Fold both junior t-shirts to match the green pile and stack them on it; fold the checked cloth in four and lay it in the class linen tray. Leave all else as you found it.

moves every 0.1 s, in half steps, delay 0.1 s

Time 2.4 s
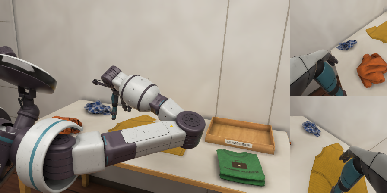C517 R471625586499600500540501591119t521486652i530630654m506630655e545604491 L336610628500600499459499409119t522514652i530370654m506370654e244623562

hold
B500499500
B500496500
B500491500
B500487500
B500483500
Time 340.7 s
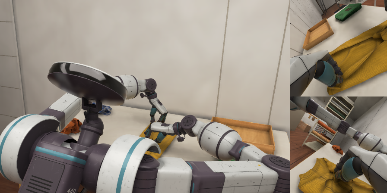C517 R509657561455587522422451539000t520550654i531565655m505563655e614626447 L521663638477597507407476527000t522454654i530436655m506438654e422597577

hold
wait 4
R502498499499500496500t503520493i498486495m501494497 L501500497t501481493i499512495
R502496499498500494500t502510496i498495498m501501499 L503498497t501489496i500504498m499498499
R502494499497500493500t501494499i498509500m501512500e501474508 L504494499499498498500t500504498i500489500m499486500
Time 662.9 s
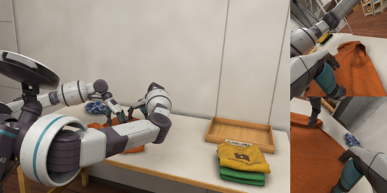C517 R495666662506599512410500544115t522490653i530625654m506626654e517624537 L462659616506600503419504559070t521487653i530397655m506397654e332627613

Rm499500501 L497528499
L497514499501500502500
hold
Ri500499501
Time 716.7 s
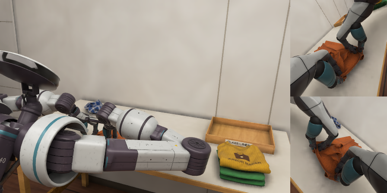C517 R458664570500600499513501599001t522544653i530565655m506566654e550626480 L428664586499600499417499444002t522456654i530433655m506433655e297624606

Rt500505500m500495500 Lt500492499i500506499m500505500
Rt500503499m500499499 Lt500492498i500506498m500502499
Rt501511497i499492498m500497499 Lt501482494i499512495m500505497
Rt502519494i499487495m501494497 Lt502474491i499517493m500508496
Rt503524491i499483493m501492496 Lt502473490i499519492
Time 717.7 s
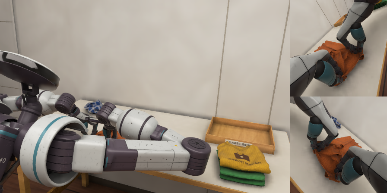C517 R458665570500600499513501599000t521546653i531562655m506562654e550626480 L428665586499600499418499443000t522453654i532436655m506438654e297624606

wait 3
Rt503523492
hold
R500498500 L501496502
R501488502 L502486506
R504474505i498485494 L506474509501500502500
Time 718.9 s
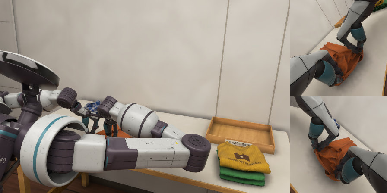C517 R460657571499600497513503599000t521549653i531557653m506563654e550623481 L430657589498600499417497444000t521453654i533439655m506438654e299620608

R518448529496500500500e497468520 L521448530498500505500e526462511
R522448534494500500500e496466523 L523450536498500505500
R524450538494500502500t504521492 L524450538498500505500
R525456542494500500500 L527456541496500506500
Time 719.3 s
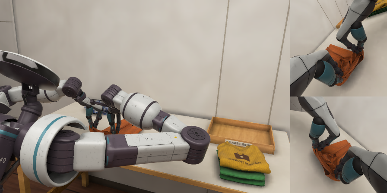C517 R463645577499600493513507599000t520548653i531557653m505562654e550616486 L434645595495600497418494444000t521453654i533439655m506438654e305613610

R527458545494500500500 L529458545496500506500
R528466547494500500500 L529464545498500505500
R530468548494500500500 L529470546498500505500e537476507
R531470550494500500500 L533472549498500505500e537478507
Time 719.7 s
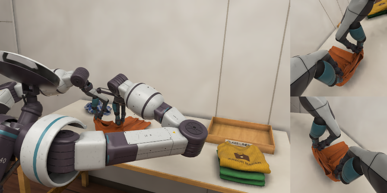C517 R469636587498599488513512598000t520548653i531557653m505562654e548613492 L439636604490599493418488444000t521453654i533439655m506438654e313608612

R532472552494502500500 L534472551497500503500e539480506
R532478554494500500500 L534476553498500505500
R535480555494500500500 L535480555498500505500
R535484555494500500500e487488531 L535484555498498505500
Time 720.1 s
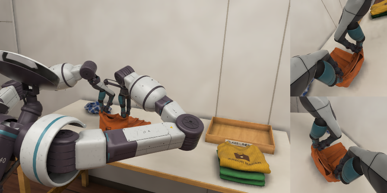C517 R476631598497598483513518598000t520548653i531557653m505562654e545610499 L446630615486599491418483445000t521453654i533439655m506438654e322603614

R533490556496500500500e485486532 L534492553496498506500
R532498554496500500500e486492529 L534498553496500506500
R532506554494500500500e483496533 L535506555498500505500
R533512556492500501500e483500533 L536512557498500505500
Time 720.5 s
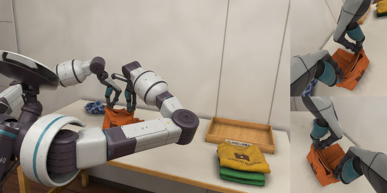C517 R483628610497597478513523597000t520548653i531557653m505562654e542607506 L454628627482597487420477445000t521453654i533439655m506438654e333601615

R534516558494500500500e480500536 L536516557498500505500
R535520555494500500500e481502533 L535520555497500508500
R532522554494500500500 L534522553499500507500
R531526550494500500500 L533526549498500505500
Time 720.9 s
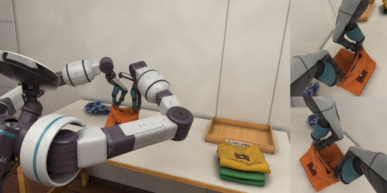C517 R491631622496596471513529595000t520548653i531557653m505562654e537607514 L461631640476596483421471446000t521453654i533439655m506438654e345601615

R530528548496500500500 L531528546499500503500
R527534545497500499500 L529534545499500503500e545502495
R526542543496500500500 L528542543500500504500
R525548540496500500500 L526546539500500504500
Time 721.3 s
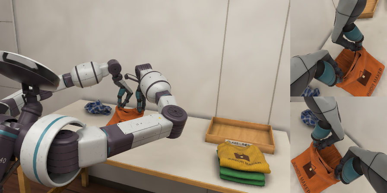C517 R497638633495594467513534593000t520548653i531557653m505562654e532609522 L467638650473594481422467447000t521453654i533439655m506438654e356602614

R524552538497500499500 L526552537499500503500
R523548536497500499500 L523550536499500503500
R519544531 L519546531
R514540524500500500500e488510513 L516540524501500502500
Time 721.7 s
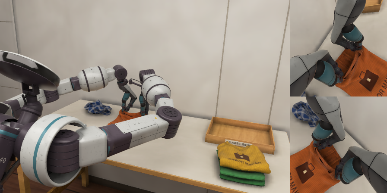C517 R503648641495593463512537592000t520548653i531557653m505562654e527612528 L473648658470593479423463448000t521453654i533439655m506438654e366606612

R512536519e492506512 L512536519
R508526514 L510526513
R506518510 L506518510
R502508506 L504508505
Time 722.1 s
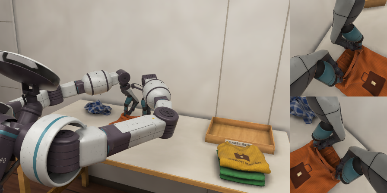C517 R505656645494592462512538592000t520548653i531557653m505562654e525614531 L475656663469593478424462448000t521453654i533439655m506438654e372609610

hold
hold
L498500501
hold
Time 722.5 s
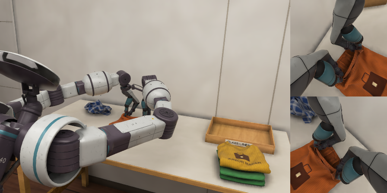C517 R505657646495593463512537592000t520548653i531557653m505562654e525615531 L476657663469593479423463447000t521453654i533439655m506438654e373609610

hold
hold
R503502503t503518493i498492496m501495497 L503502503t502478492i497511495m500503498
R505502507t502504497i499505500m500507499 L505504507t501493496i497498499m500492500
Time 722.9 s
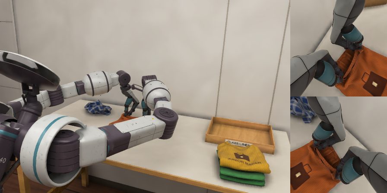C517 R505657646495593463512537592000t520548653i531557653m505562654e525615531 L476657663469593479423463447000t521453654i533439655m506438654e372609610

R506504509t501488500i501520502m500518501 L505504507t500511499i498483501m500482501
R506504509t501481501i501524502m500515500 L503504507t501518500i499478500m501485500
R503504507502500499500t502480502i499519501m500517501 L505504507t501521500i498478499m500482500
R503502507t501490501i498512500 L505504507501500497500t500511500i499488499m500490500
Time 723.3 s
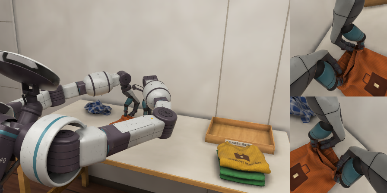C517 R507658648495593463513537592021t521536653i532578655m506578654e523615532 L477658665469593479424463448022t521464653i531421655m506422654e374610610

R505504507t500497500m500506500 L507504506t500503500i499497500
R505504507 L505504507
R502502506502500499500
hold
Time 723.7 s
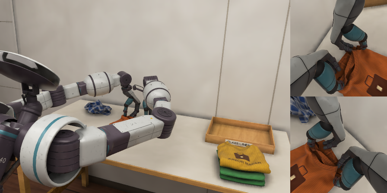C517 R508659649495593464513537592035t521530653i530586655m506586654e523615533 L478659666470593479423464447035t522470653i530414655m506414654e376610609

hold
hold
L501500502
hold
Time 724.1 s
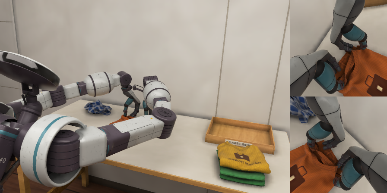C517 R508658650495593464513536592035t521530653i530586655m506586654e523615533 L478659666470593479423464447035t522470653i530414655m506414654e376610609

hold
hold
R505500507502500499500 L503502507501500497500
R511502517506500500500 L509502518504500494500
R517504526510500498500 L515502526506500493500e507496495
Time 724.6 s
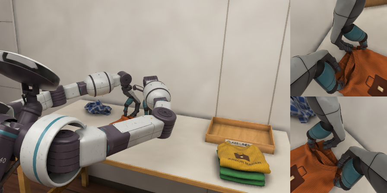C517 R508658650495594465513535593035t521530653i530586655m506586654e523615533 L478659667471594480423465447035t522470653i530414655m506414654e376610609

R520502529512500497500 L519500531507500491500e511496496
R521498530512498497500 L520498533508500488500e512502497
R522496532514500498500 L522496532508500488500e509500494
R520492533514500498500 L519492531508500488500
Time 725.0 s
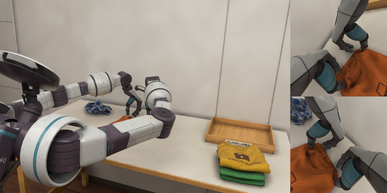C517 R512659657497596472513528595035t521530653i530586655m506586654e521615535 L482659674477596484421472446035t522470653i530414655m506414654e379610608

R519488527514500498500 L516486528508500488500
R515476522514500497500 L513476523508500488500
R510468515514500497500 L509466518508500488500
R501462504512500497500 L501462504509500490500
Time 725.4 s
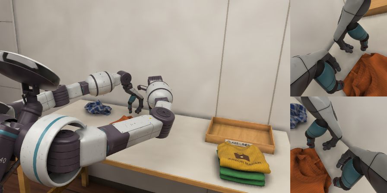C517 R516656663498598482513518597035t521530653i530586655m506586654e521615535 L486656680485598489419482444035t522470653i530414655m506414654e381609607

R496466491510500498500 L493466492507500491500
R491472484508500499500e525494471 L490472485504500494500
R491480482506500500500e523492476 L490480485503500497500
R496488489 L496490489
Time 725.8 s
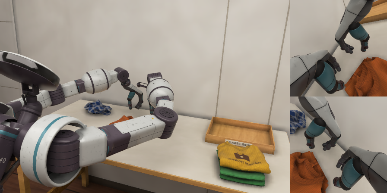C517 R516649663499599490513510599035t521530653i530586655m506586654e525614531 L486649680492600495418490444035t522470653i530414655m506414654e373608610

R499498496 L497498497
hold
hold
R495500493500502500500t500499500i500501500m500501500 L498500494499498498500t500501500i500499500
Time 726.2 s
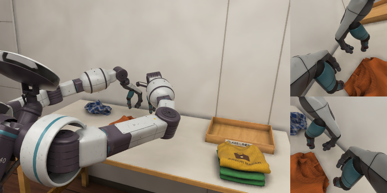C517 R515647661499600491513509599035t521530653i530586655m506586654e527613529 L485647679492600495418491444035t522470653i530414655m506414654e370608611

R488500487502504499500t500495500i500505500m500505500 L495498487t500505500i500495500m500496501
R484500483502504499500t500492500i500508500m500508500 L490500485501496497500t500508500i500492500m500492501
R482500481503506501500t500489500i500510499m500510500 L489502483501494497500t500511500i500490500m500489500
R482502481501506502500t500489500i500511499m500511500 L489504483499494498500t500511500i500489500m500489500
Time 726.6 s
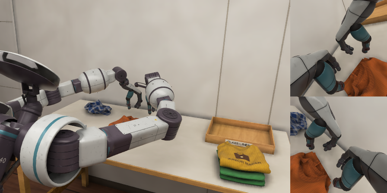C517 R513647659499600492516508598043t521526653i530590655m506590654e528614527 L484647676494600496419492442043t521474653i530410655m506410655e367609612

R484504483500506500500t500490500i500510500m500510500 L491504484499494498500t500510500i500490500m500490500
R488506486500504500500 L494506485t500507500e480498504
R488508487500504500500 L493506488500496500500
R489512489500504500500 L494510490500496500500
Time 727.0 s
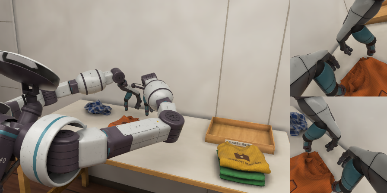C517 R509648655499600493520507598068t521514653i530602655m505602654e531615524 L482648673495600496421494439067t521486653i530398655m506398655e361610613

R492518490 L494518490498496501500
R493524492498502501500 L494524491
R496526495501504502500 L497526493500498500500
R497522497 L498524494500498500500
